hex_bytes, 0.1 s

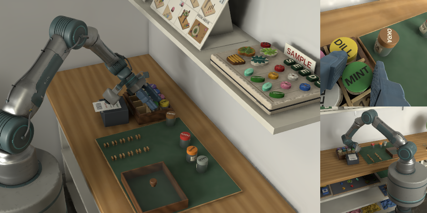R -17 1128 1692, 66 71 -25, -35 0 -94, 41. Base. Camera 1201, 0 56 83, 100 -1 0

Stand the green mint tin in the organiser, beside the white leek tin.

7FF7FF8007E280B8016FC800800800
